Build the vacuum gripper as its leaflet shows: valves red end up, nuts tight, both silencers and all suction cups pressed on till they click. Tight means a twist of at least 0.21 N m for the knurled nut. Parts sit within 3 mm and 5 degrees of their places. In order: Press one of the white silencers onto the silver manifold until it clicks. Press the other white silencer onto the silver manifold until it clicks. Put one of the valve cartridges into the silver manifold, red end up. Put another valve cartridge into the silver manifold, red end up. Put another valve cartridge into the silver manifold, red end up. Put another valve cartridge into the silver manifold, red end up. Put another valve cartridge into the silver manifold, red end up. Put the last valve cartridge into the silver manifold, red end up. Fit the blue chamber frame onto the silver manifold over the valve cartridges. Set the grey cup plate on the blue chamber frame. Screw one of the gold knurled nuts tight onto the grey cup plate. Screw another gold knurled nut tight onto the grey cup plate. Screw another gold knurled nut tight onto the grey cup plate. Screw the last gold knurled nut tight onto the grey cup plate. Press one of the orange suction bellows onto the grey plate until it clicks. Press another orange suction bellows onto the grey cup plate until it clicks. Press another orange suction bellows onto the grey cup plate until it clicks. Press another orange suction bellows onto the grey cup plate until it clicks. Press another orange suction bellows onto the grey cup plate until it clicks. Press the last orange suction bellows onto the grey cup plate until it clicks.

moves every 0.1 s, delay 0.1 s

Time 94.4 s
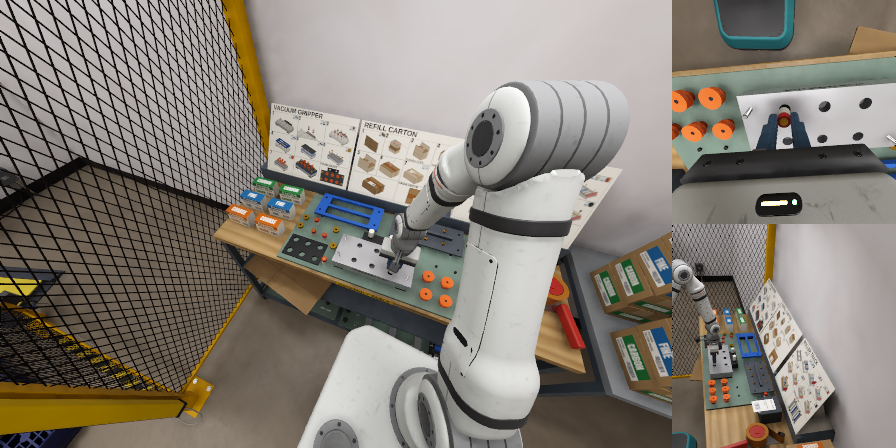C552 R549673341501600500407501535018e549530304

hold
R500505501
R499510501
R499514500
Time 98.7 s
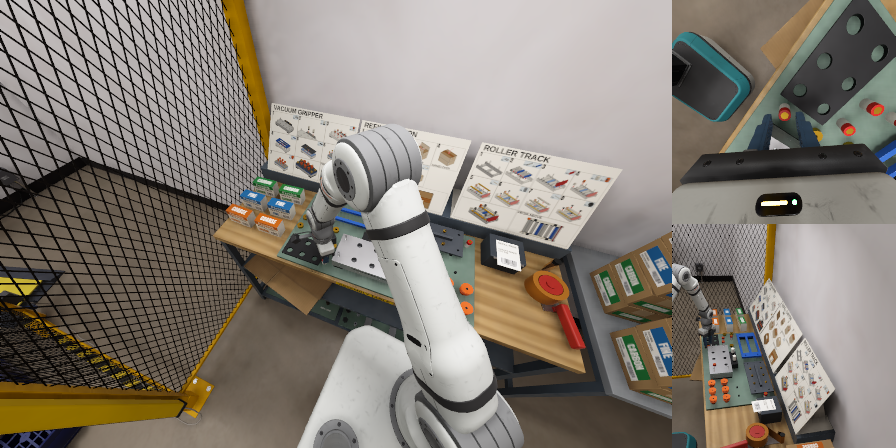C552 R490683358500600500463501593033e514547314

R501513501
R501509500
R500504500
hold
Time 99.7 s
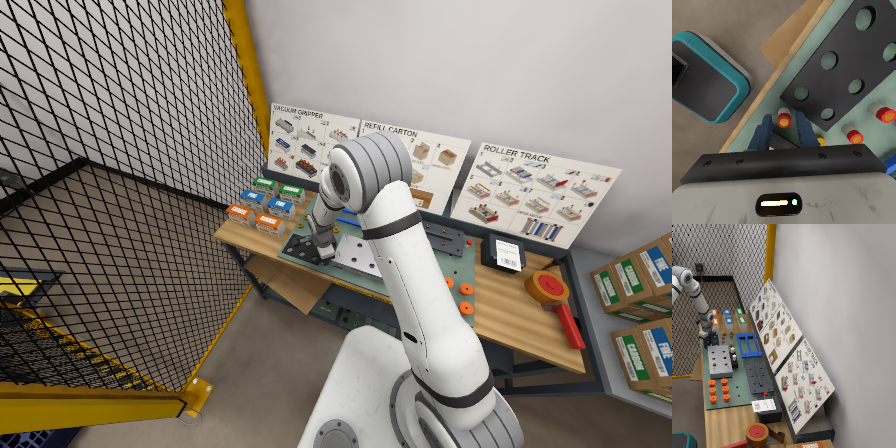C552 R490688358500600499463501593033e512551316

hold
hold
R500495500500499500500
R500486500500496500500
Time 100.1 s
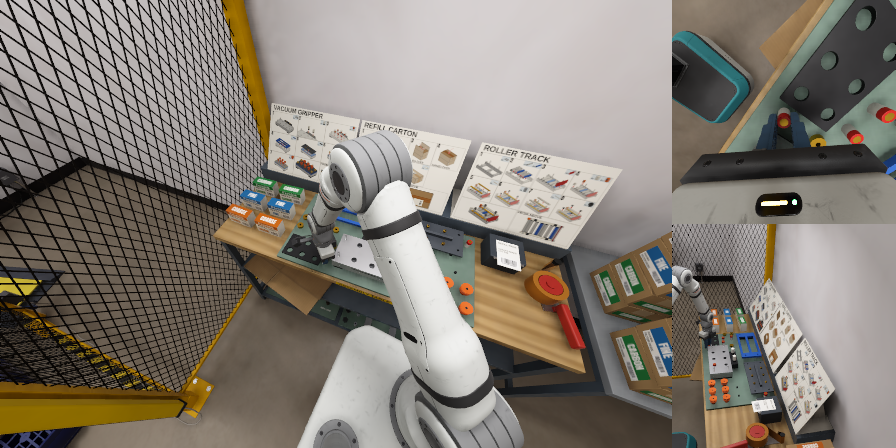C552 R490688358500600499463501593018e512551316

R500473500500492500500
R500458500500487500500
R505452500500484500500
R513455498500482500500
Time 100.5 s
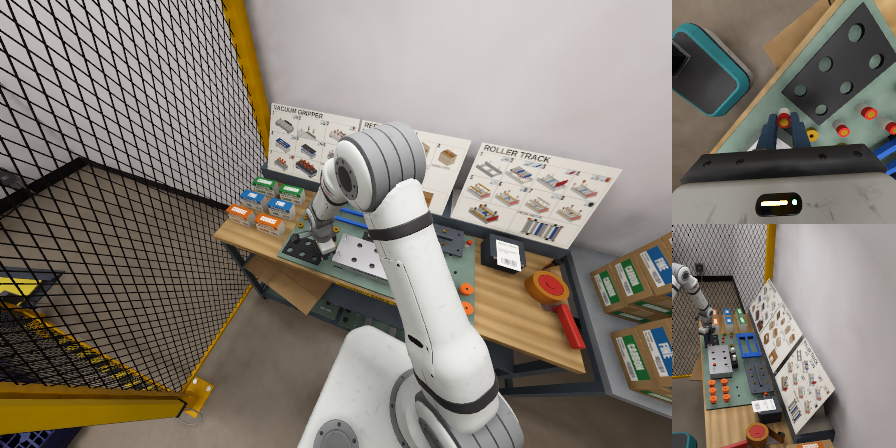C552 R490678358500600500454500589018e515544311

R525466496500481500500
R537478494500481500500
R545491493499482499500
R548503493499482499500
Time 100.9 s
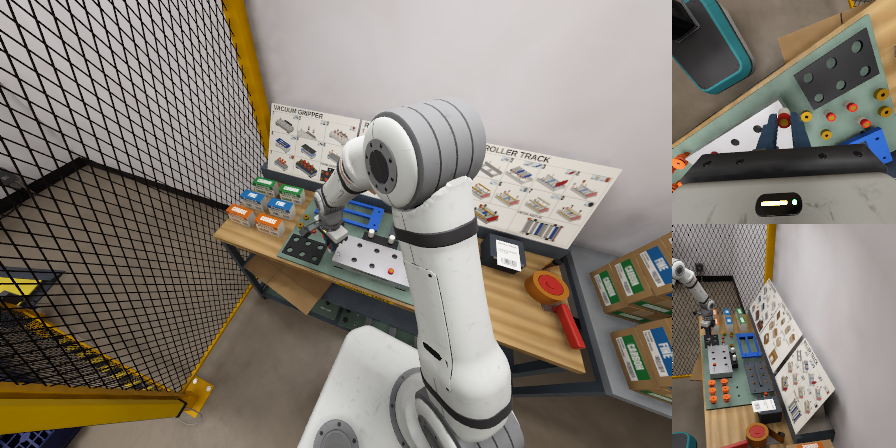C552 R499664356500600500432500573018e524534303

R541514494500482499500
R530523495500483500500
R517524497500487500500
R507520499500491500500
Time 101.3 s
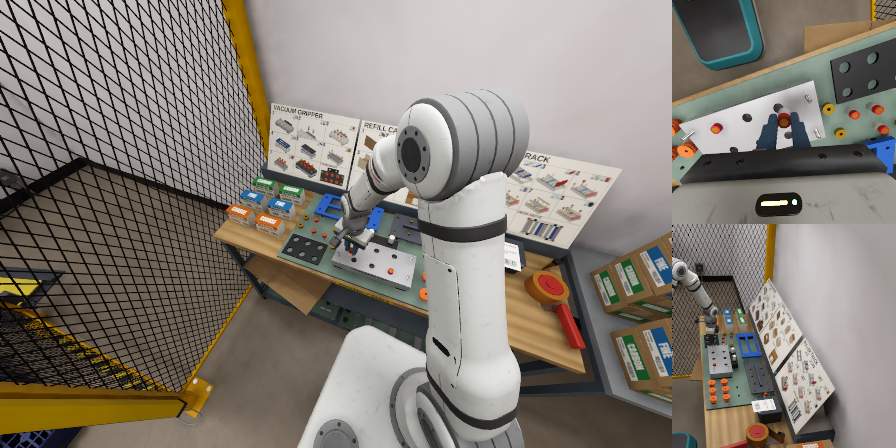C552 R515668354500600499416500554018e531533305

R502512500501495500500
hold
hold
hold
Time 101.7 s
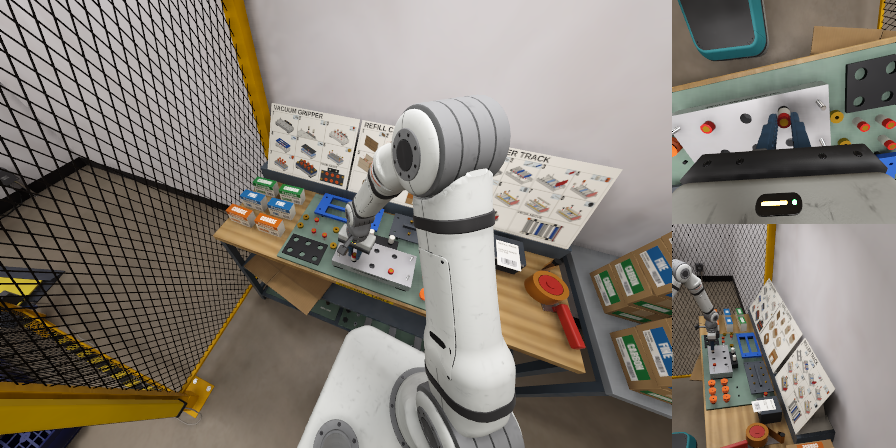C552 R517674353500600500411500546018e531536309

R501504500
R501509500
R501513500
R500513500
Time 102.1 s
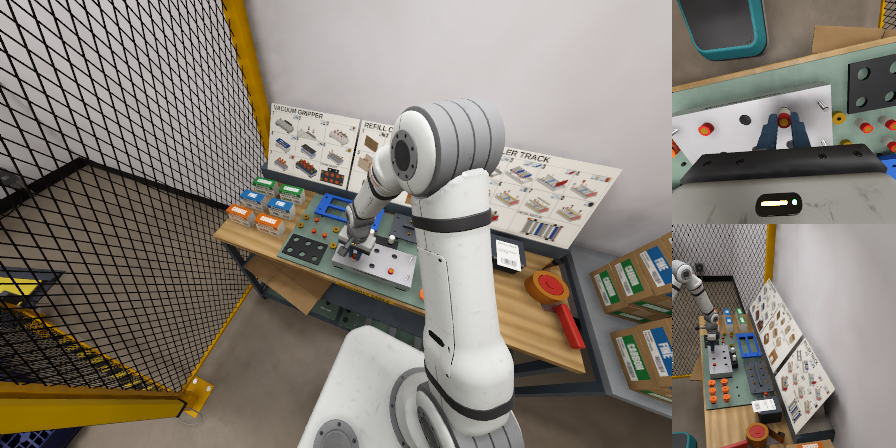C552 R518676353500600500411500547018e531537310

R500512500
R500510500
R500506500
R500502500
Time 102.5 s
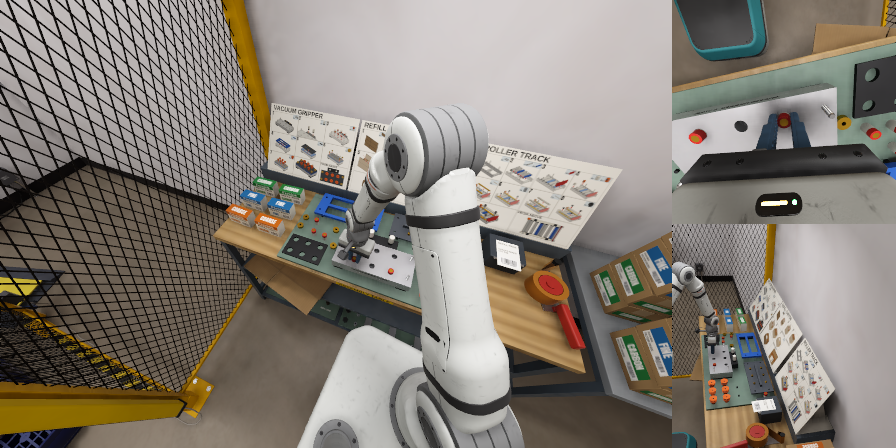C552 R518681353500600500412500547018e530540313

hold
hold
R500501500500500500515
hold
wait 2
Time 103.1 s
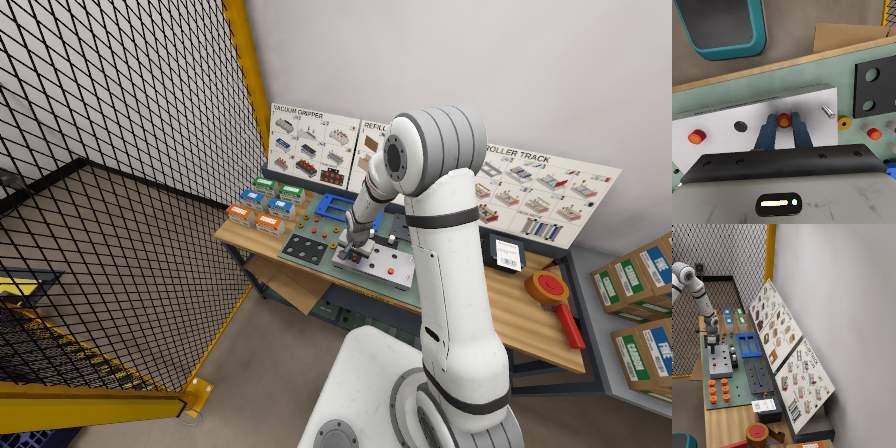C552 R518681354500600500411500547026e530540313

hold
hold
R500496500
R499488501500499500500
R494478506
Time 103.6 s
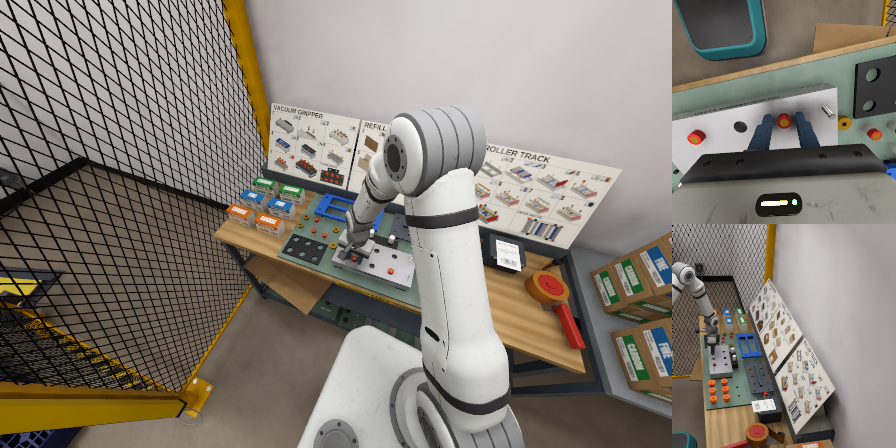C552 R518681353500600500412500547033e530540313

R486470515500498500500
R478472525
R471482532499498500500
R467495536499498500500
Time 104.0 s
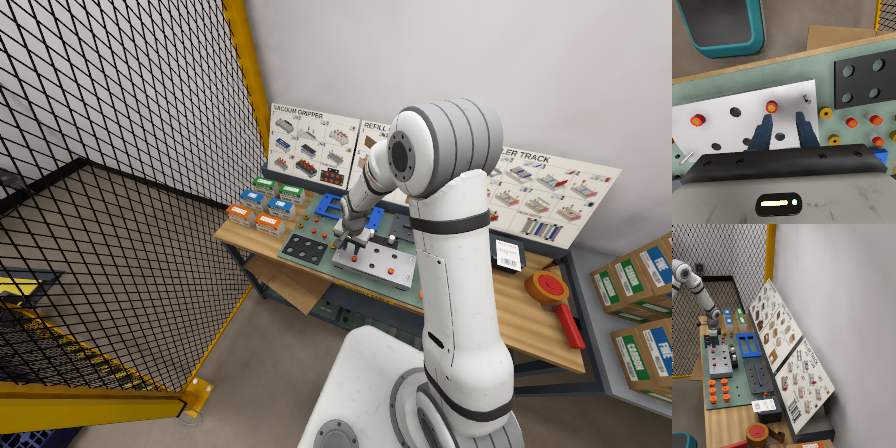C552 R514672358500600500411500545033e529537309

R465503538500498500500
R466509538500498500500
R467514537
R471521532501498500500
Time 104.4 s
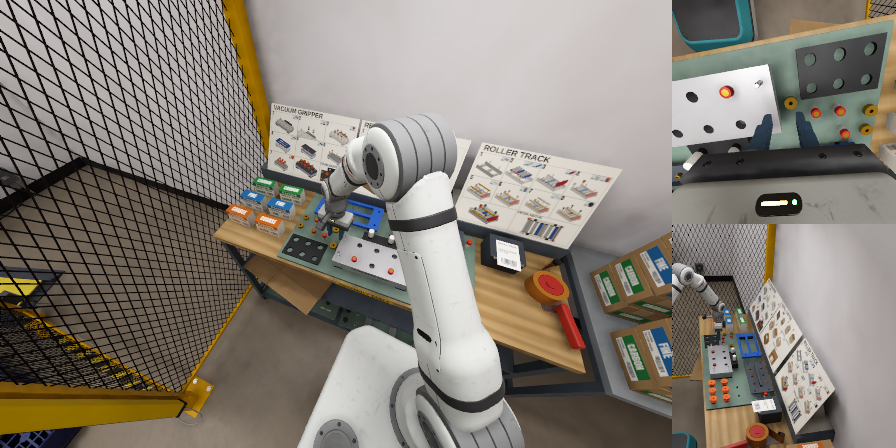C552 R499670374501600499409501542033e522545316

R478527524
R486526514501498501500
R494520507
R498511502
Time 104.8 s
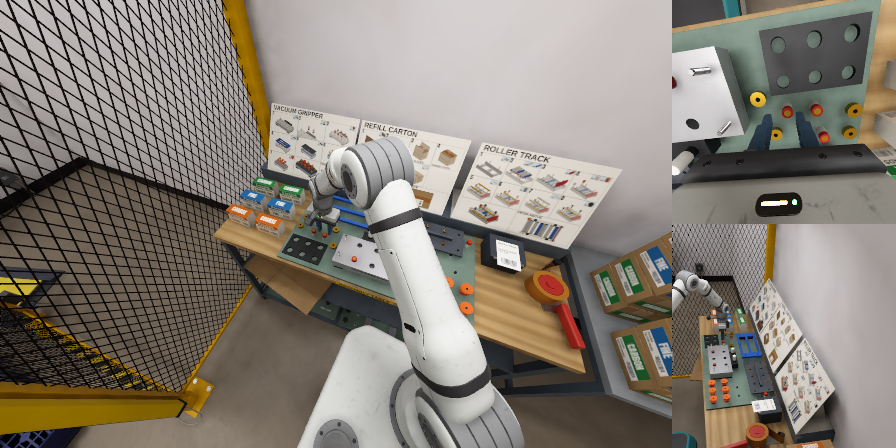C552 R490680385501600499408501540033e516558324

R500504500
R500501500500500500500
hold
hold
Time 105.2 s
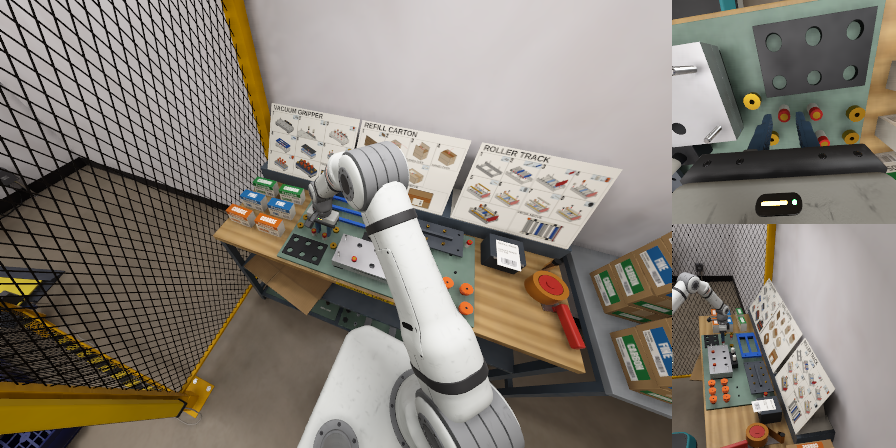C552 R489683385500600500408500540033e515560325

R500506500
R501511501
R501514501
R501511501
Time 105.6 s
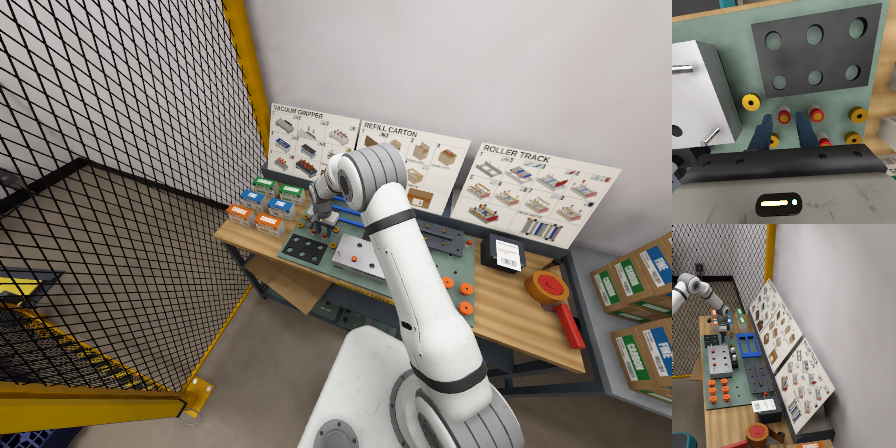C552 R489685386500600499408501540033e515562326

R500506500
hold
R500500500
hold
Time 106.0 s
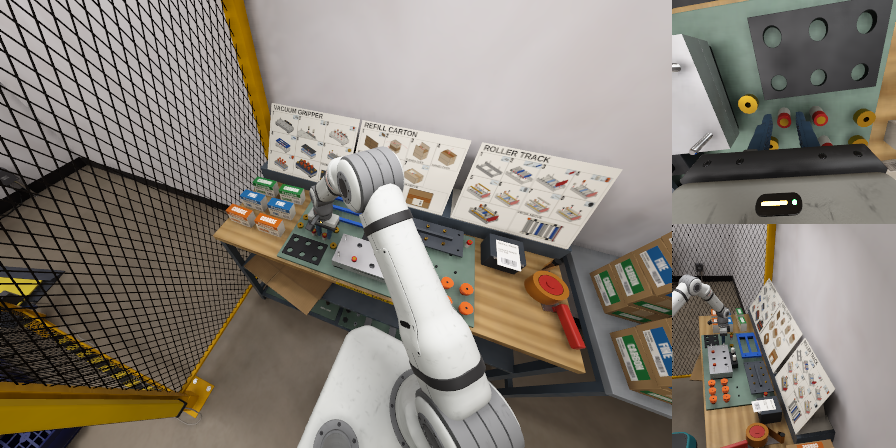C552 R489688386500600499408501540033e515564327

R500500500500500500467
hold
hold
hold
hold
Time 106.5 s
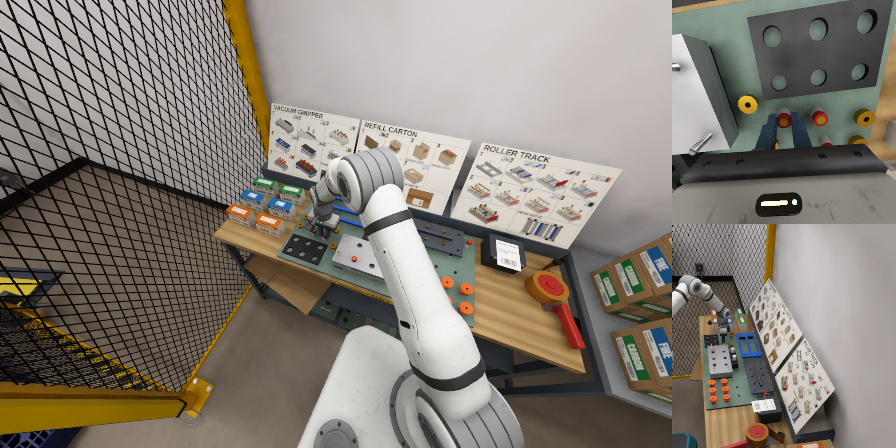C552 R489688386500600499408501540019e515564327

hold
R500498500
R500490500
R500479500
R500464499500499500500
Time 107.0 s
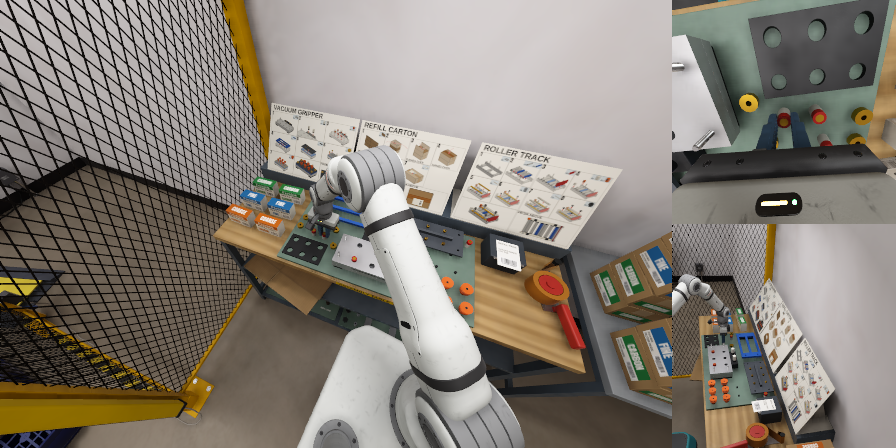C552 R489686386500600500408500540018e515563327

R503452498
R514451493500499500500
R528458487500499500500
R541473481
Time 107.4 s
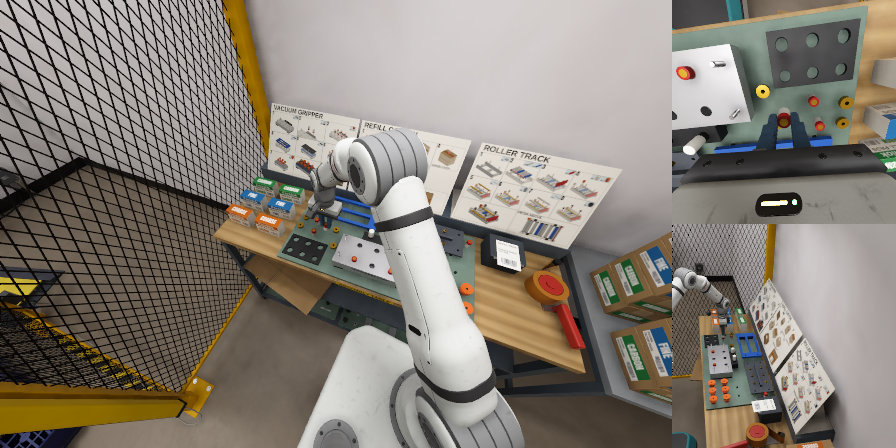C552 R493668384500600500408500539018e519552320

R548486478499499500500
R551499476499499499500
R550506477500499499500
R542517480500499499500
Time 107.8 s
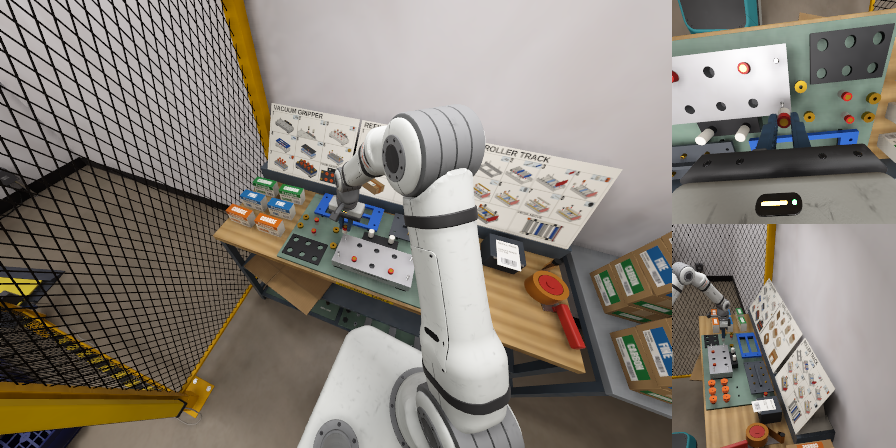C552 R512664375500600499407500537018e529540313

R532524485
R519525491
R508518496500499500500
R501509499
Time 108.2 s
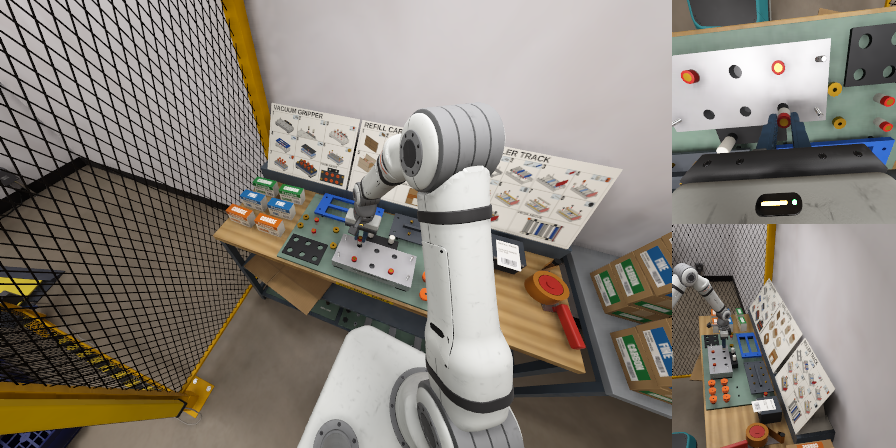C552 R523671370500600499407501536018e535540314

hold
hold
hold
R500504500
R501509500
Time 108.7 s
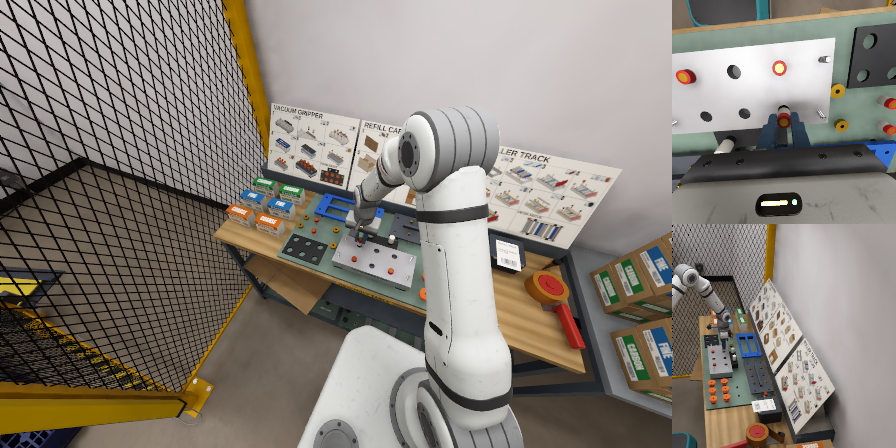C552 R524674370500600499407500535018e535541316

R501513500
R500513500
R500512499
R500510500
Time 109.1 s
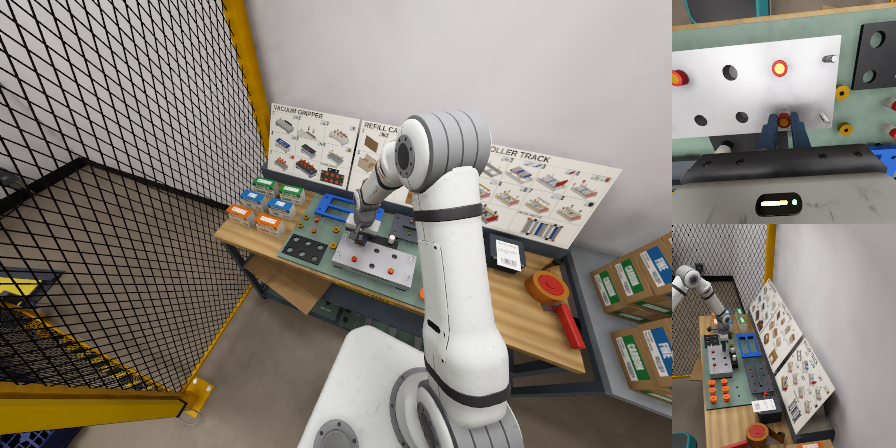C552 R524678370500600499407500536018e535544319

R500506500
hold
hold
R500500500500500500515
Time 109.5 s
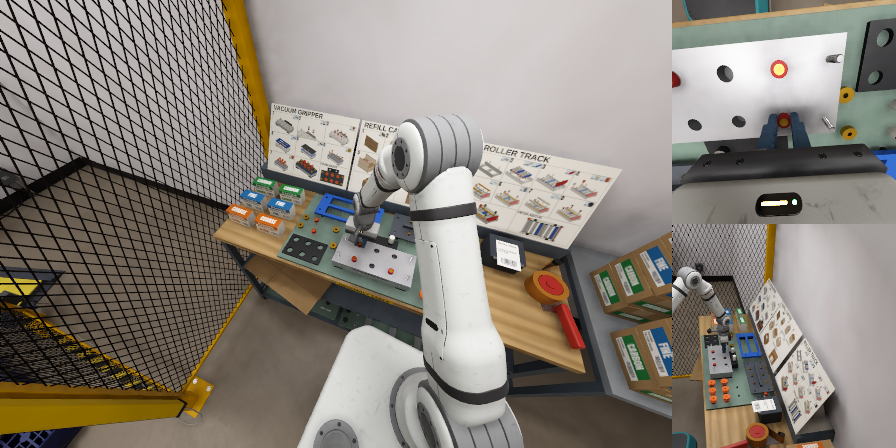C552 R524681370500600499407501535018e534546320

hold
hold
hold
R500495500
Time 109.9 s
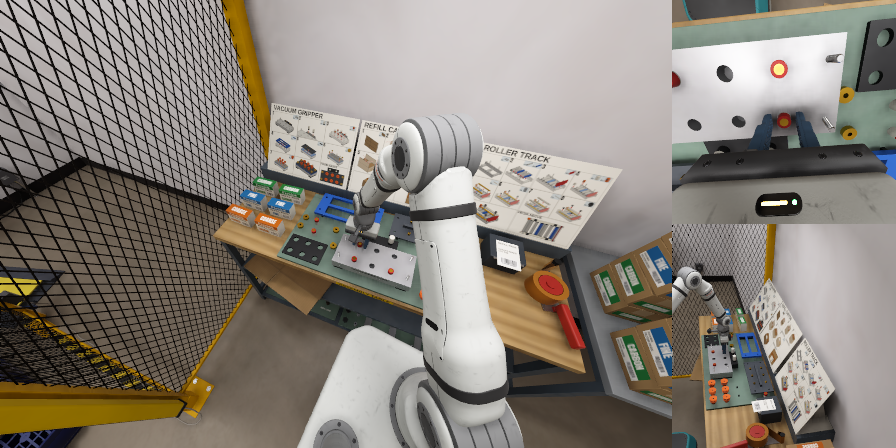C552 R524681370500600499407501535033e534546320

R499487500
R492476503
R481466508
R467470515
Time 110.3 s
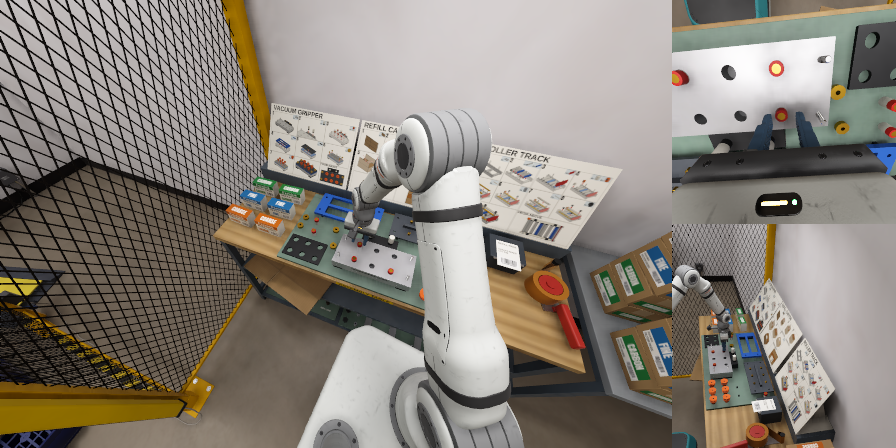C552 R522674370500600499407500536033e534543317

R457485520
R451502522
R450512523
R451518521
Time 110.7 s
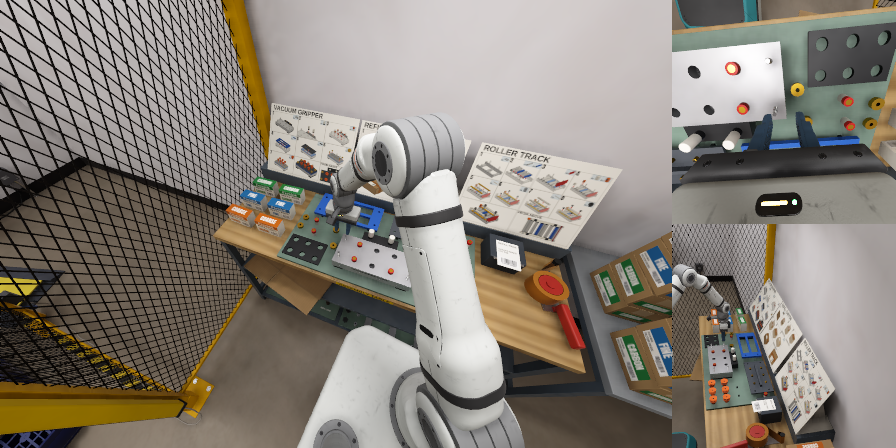C552 R504670378501600499407501536033e527544317

R452521521
R455521520
R459520519
R468518514
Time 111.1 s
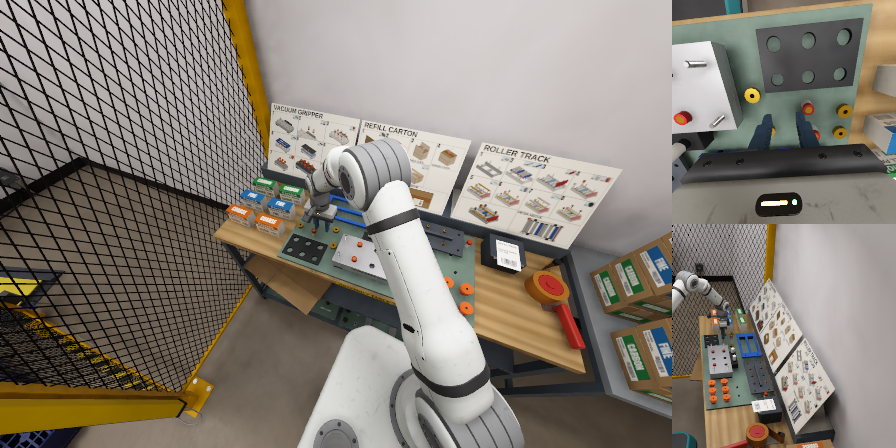C552 R485678387501600499407501536033e516558323

R479515509
R490509505
hold
hold
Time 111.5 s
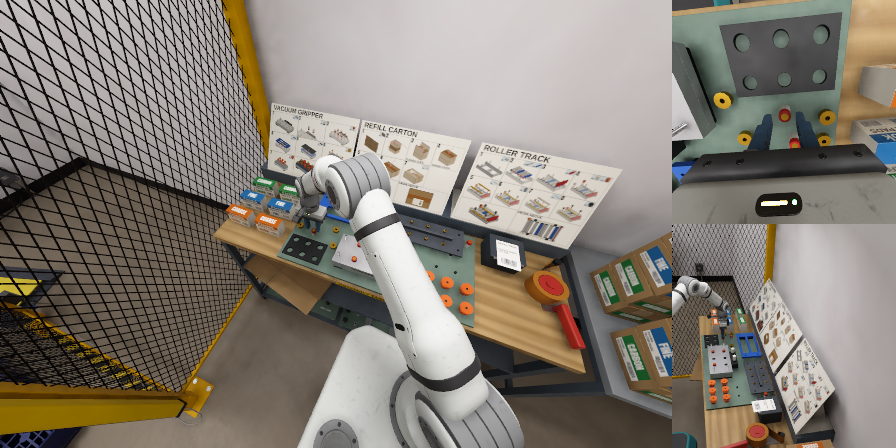C552 R478683391501600499407501536033e510567327

R500500500
R500500500
R500503500
R501508501
R501512502
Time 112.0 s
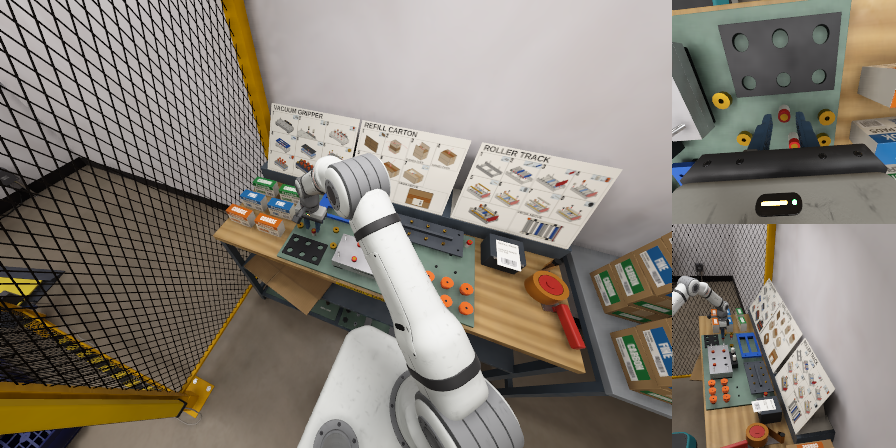C552 R478683391501600500407501536033e510567327

R501512502
R500509501
hold
hold
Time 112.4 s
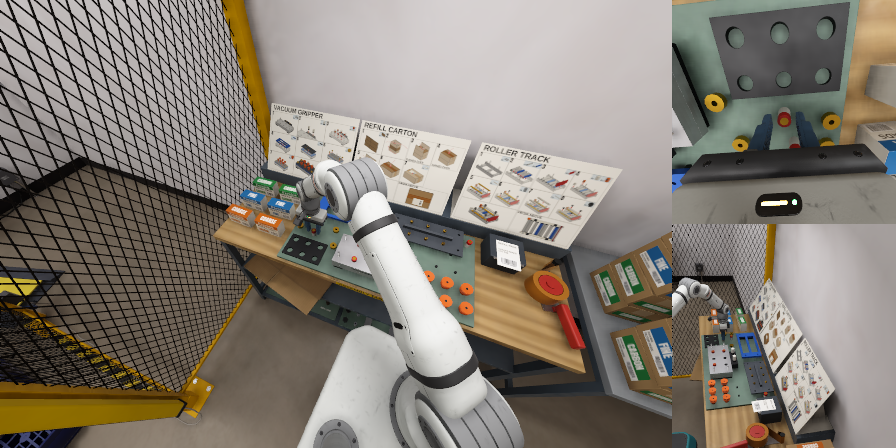C552 R478688391501600499407501536033e509570328

hold
R500500500500500500467
R500500500
hold
hold
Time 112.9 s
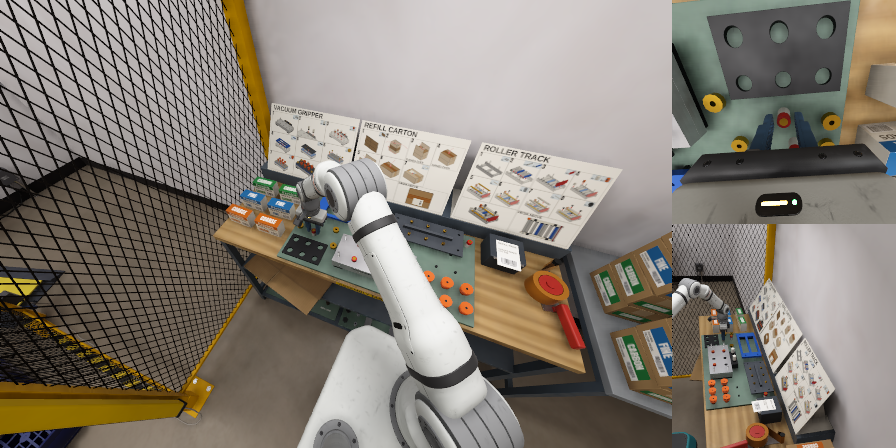C552 R478688392501600499407501536025e509571328

hold
hold
R500495500
R500487500
R506477495
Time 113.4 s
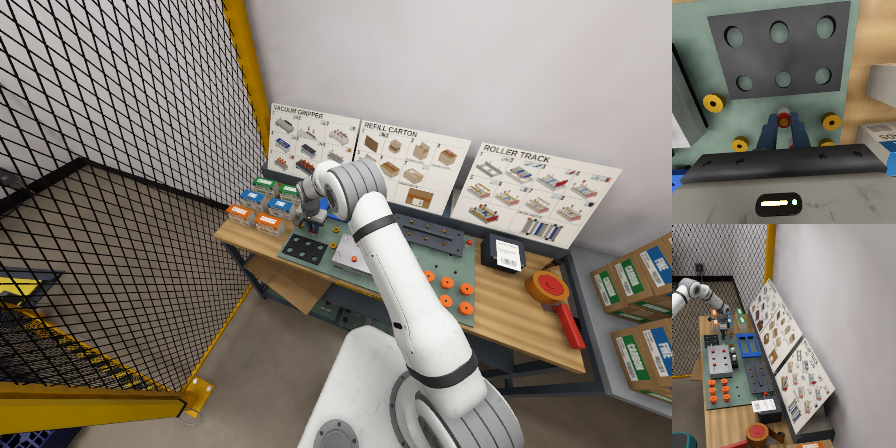C552 R478688391501600499407501536018e509570328

R515470488
R526470480
R535477473
R541485469
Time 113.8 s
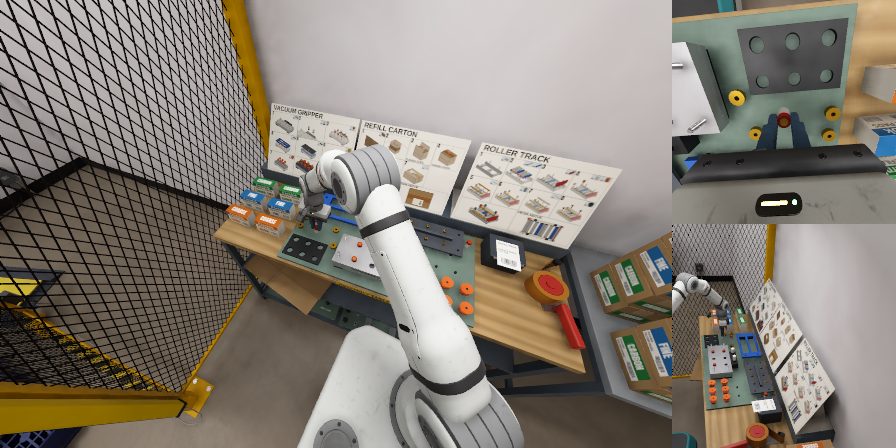C552 R483677387500600500407500536018e513559324

R542489467
R542491467
R542491467
R543492467
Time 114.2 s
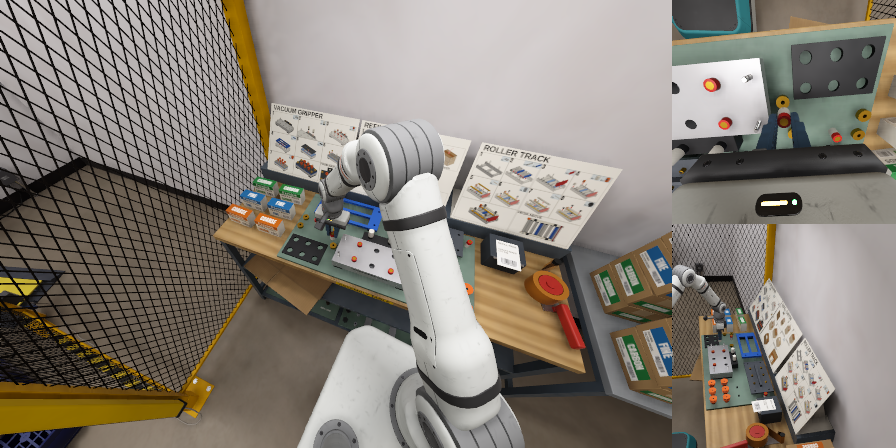C552 R500672374500600500407500536018e523546316

R543492467
R542494466
R542496467
R541500468
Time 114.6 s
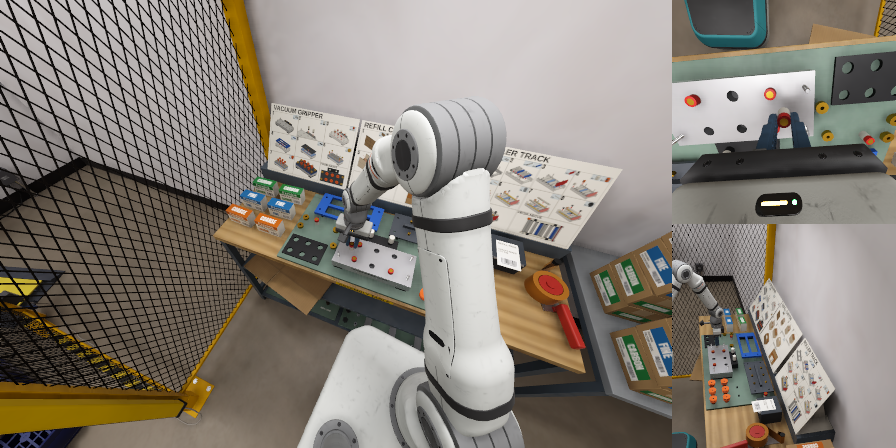C552 R517669360500600500407500536018e532536309

R537505472
R527510479
R515512488
R506509495
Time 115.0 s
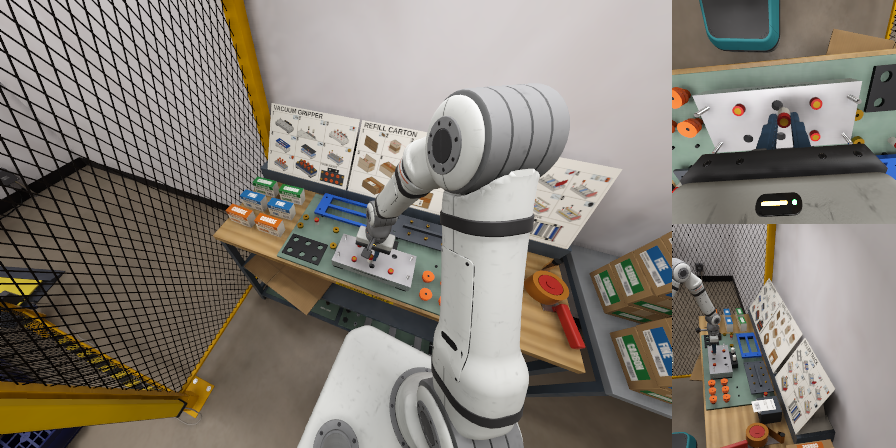C552 R532671349500600499406500535018e540532305

hold
R500501500
hold
hold
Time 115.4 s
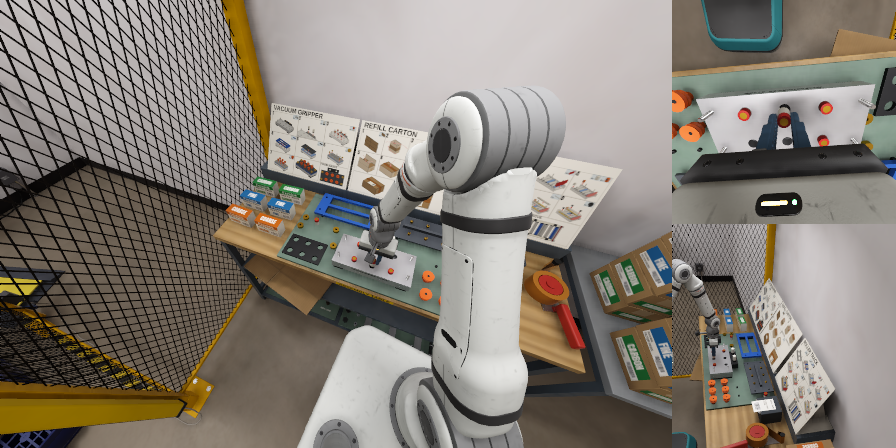C552 R534674348500600499406501535018e540533307

R500505500
R499510499
R499514499
R500513500
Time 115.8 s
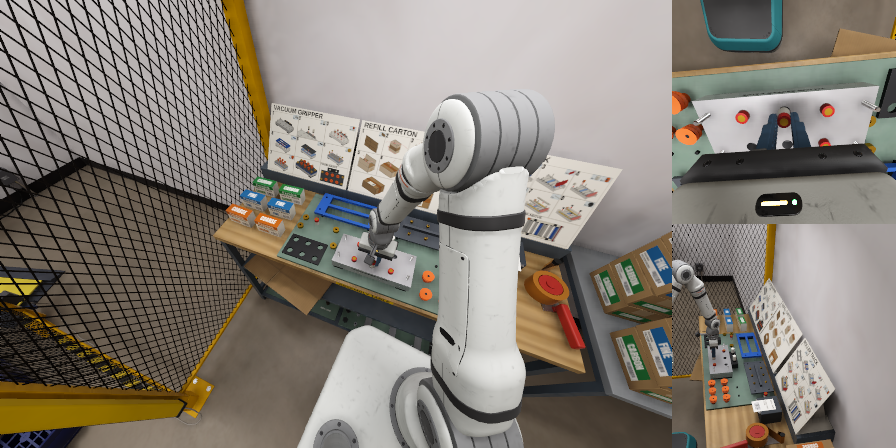C552 R533676347500600499406501535018e540534308

R501512500
R500511500
hold
hold
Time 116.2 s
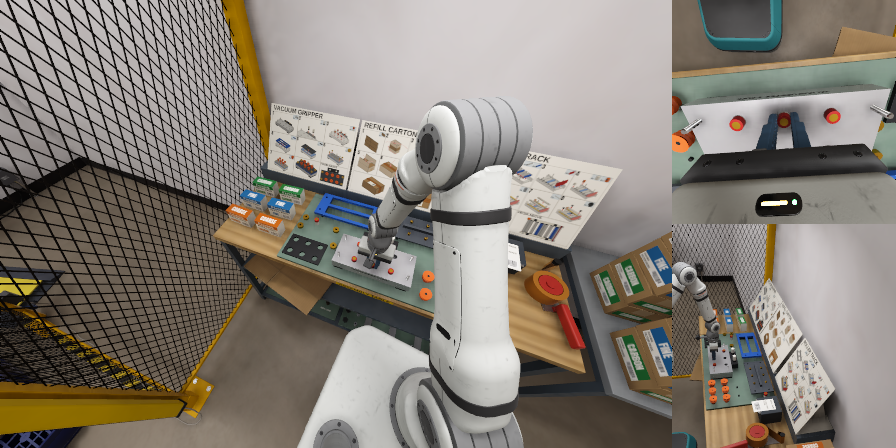C552 R533681347500600499407500536018e539537312

R500501500
hold
R500501500500500500515
hold
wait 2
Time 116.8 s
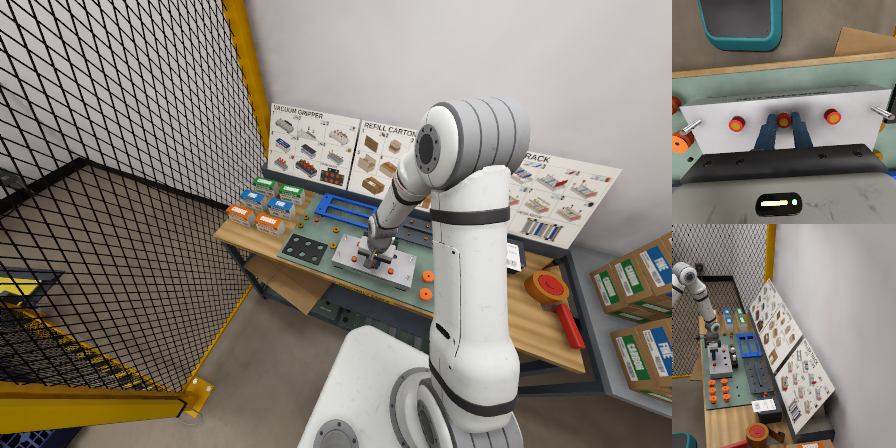C552 R533681347500600499406500535026e539538313

R500498500
R499490501
R496480505
R485474516
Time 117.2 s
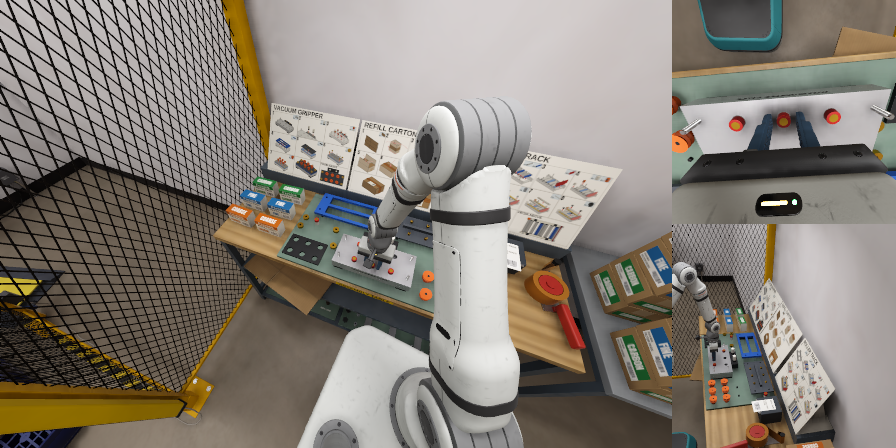C552 R533680347500600499406500535033e539537311

R473474529
R464484538
R460494542
R459501543
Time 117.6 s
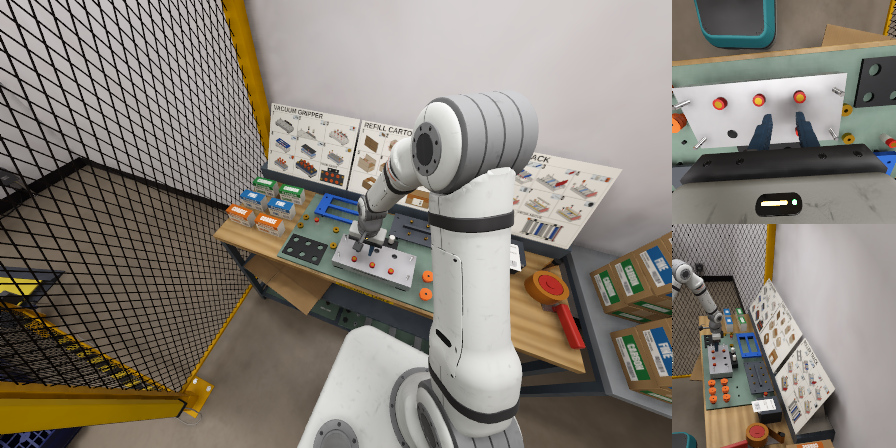C552 R524671358500600499407501535033e535535309

R459502544
R460502543
R460501543
R460501544
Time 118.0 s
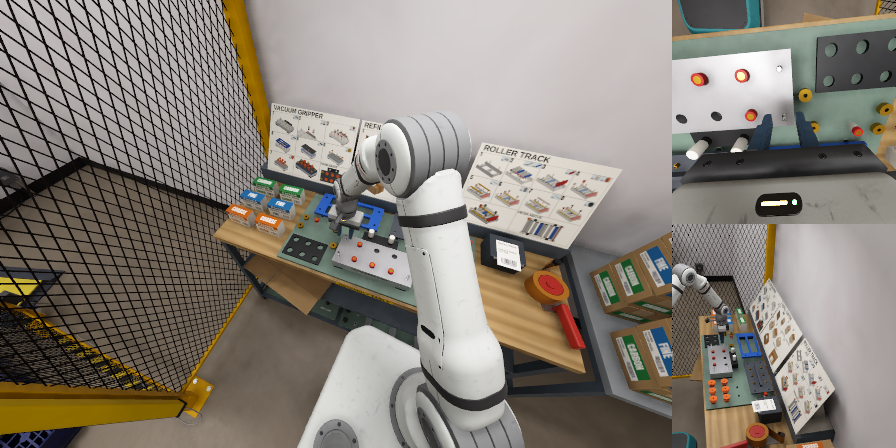C552 R509671373501600499407501536033e527545317

R460502544
R460504543
R461507541
R467517535
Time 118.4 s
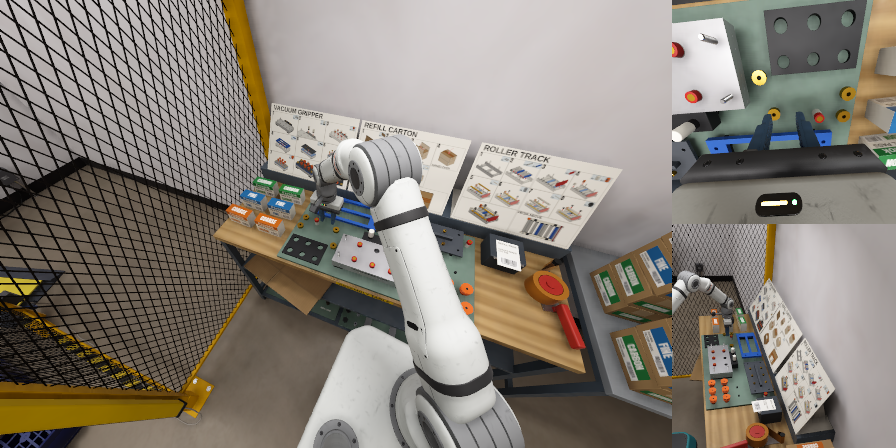C552 R491672394501600499407501536033e518559325

R475527528
R485527516
R494520507
R499510501
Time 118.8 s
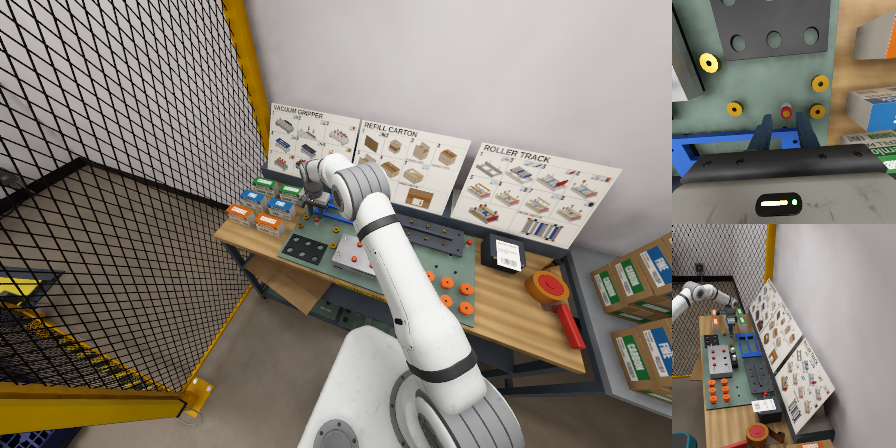C552 R480680405501600499407501536033e512576332

hold
hold
hold
hold
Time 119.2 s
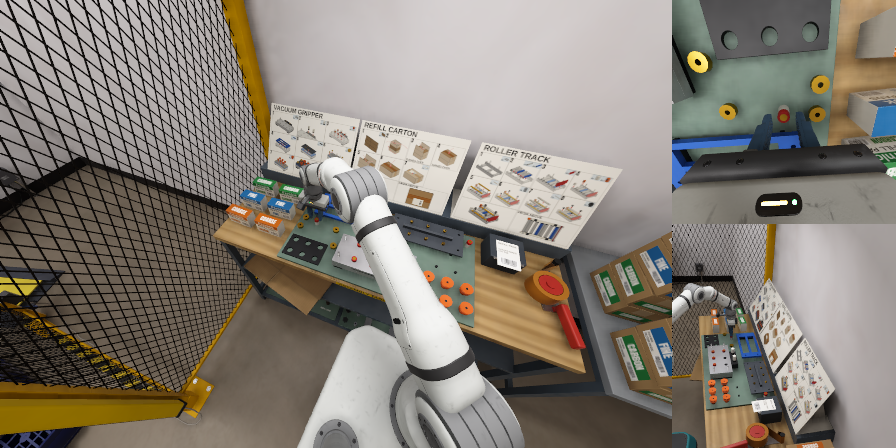C552 R480683406501600500407501536033e512578333

hold
R501506501
R501511501
R501513501
R501510501
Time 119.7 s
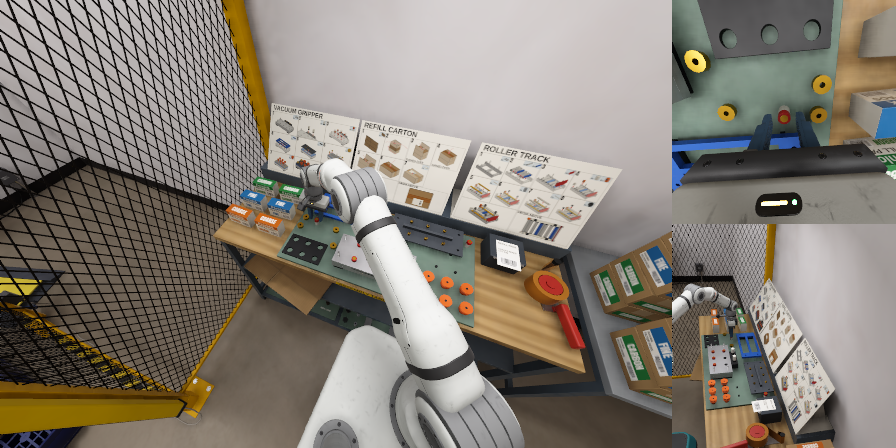C552 R480685406501600499407501536033e512580334

R501506501
hold
R500500500
hold
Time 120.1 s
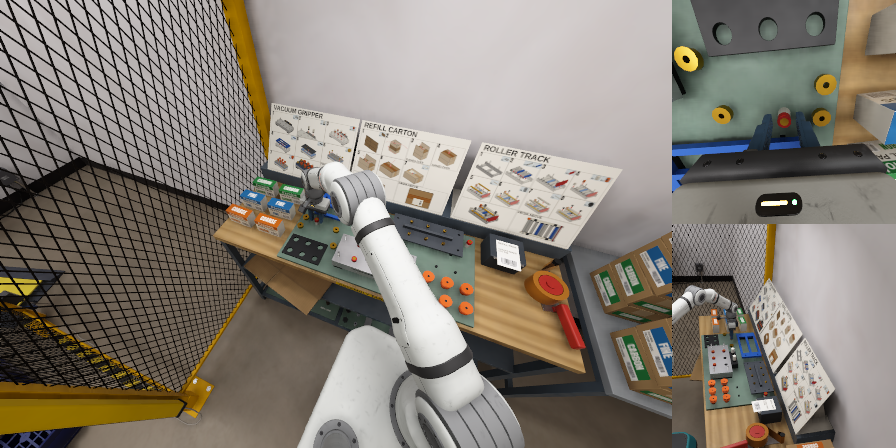C552 R480688406501600500407501536033e512582334

R500500500500500500467
hold
hold
hold
hold
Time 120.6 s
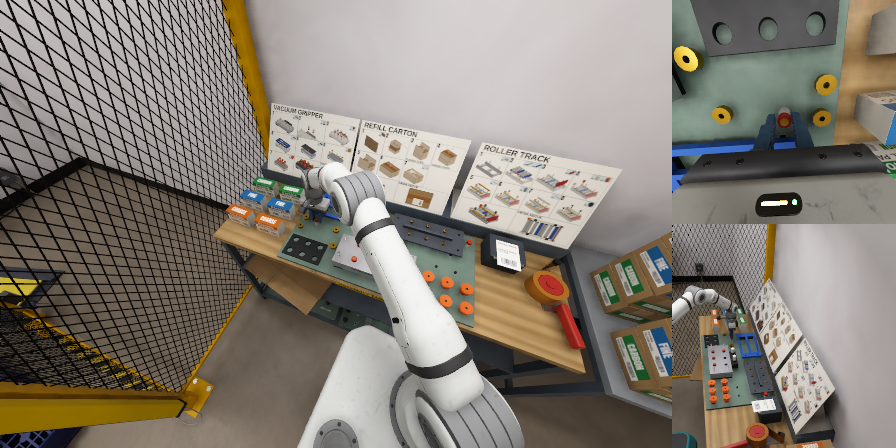C552 R480688406501600499407501536020e512582334

hold
R500498500
R500490500
R501481498
R511473492
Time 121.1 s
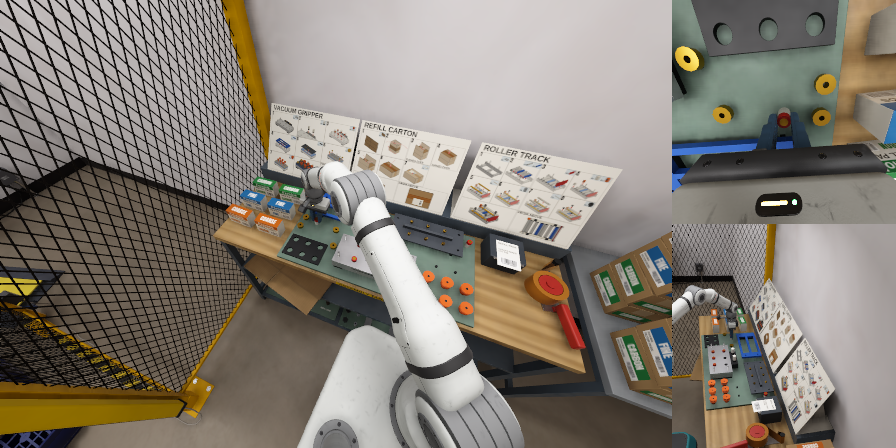C552 R480687406501600499407501536018e512581334

R523470483
R534474476
R540481471
R544488469
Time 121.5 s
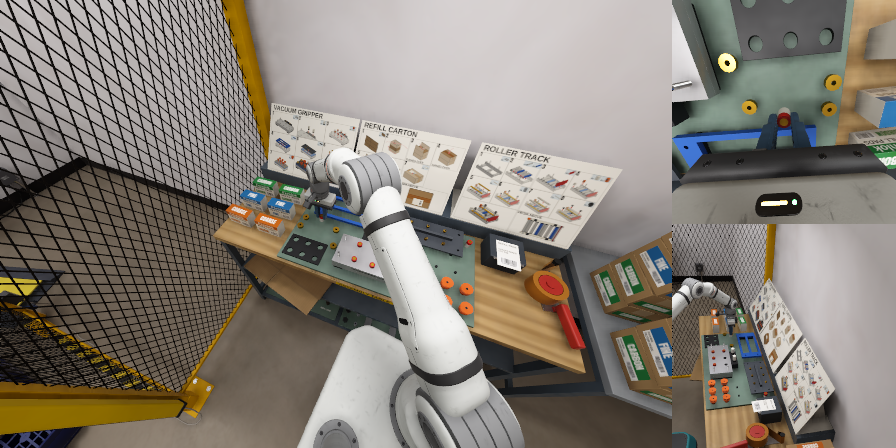C552 R488676401500600500407500536018e517566330

R545490468
R545491467
R545492467
R544493468
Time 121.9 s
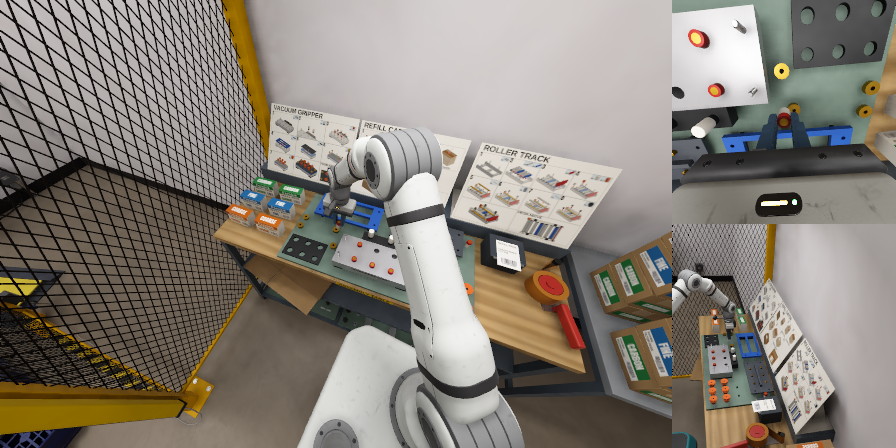C552 R506672388500600500407500536018e526551323

R545493468
R545495468
R544497468
R541503471
